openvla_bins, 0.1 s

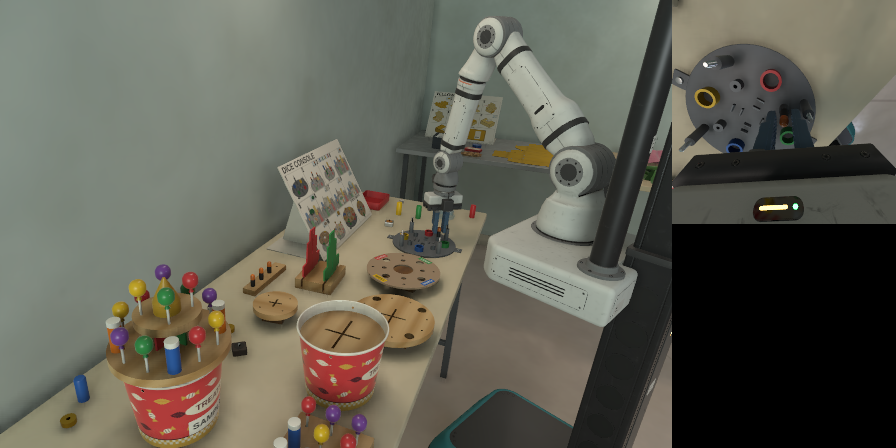R 331 16 1533, -4 92 39, 98 -5 20, 19. Base. Camera 642, 4 -92 -39

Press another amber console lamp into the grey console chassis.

128 125 126 128 128 128 60 128 128 128
